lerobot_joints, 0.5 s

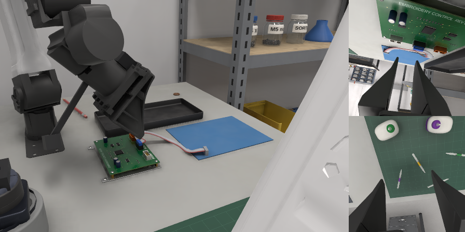R joints 1 28 71 84 89 -2, 397 -295 118, -5 1 -100, -6 100 2, 75. L joints 71 -19 139 43 132 68, 212 113 59, 70 2 -71, -5 100 -2, 27. Camera 69 -326 282, 42 82 -39, 89 -45 1
{"right_j1.pos": 0.8, "right_j2.pos": 27.7, "right_j3.pos": 71.3, "right_j4.pos": 84.0, "right_j5.pos": 89.3, "right_j6.pos": -2.4, "right_grip.pos": 100, "left_j1.pos": 71.5, "left_j2.pos": -18.6, "left_j3.pos": 139.3, "left_j4.pos": 43.0, "left_j5.pos": 132.4, "left_j6.pos": 68.4, "left_grip.pos": 36}

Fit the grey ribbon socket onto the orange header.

{"right_j1.pos": 0.8, "right_j2.pos": 27.7, "right_j3.pos": 71.3, "right_j4.pos": 84.0, "right_j5.pos": 89.3, "right_j6.pos": -2.4, "right_grip.pos": 100, "left_j1.pos": 45.8, "left_j2.pos": 2.5, "left_j3.pos": 113.7, "left_j4.pos": 42.0, "left_j5.pos": 108.0, "left_j6.pos": 36.9, "left_grip.pos": 36}
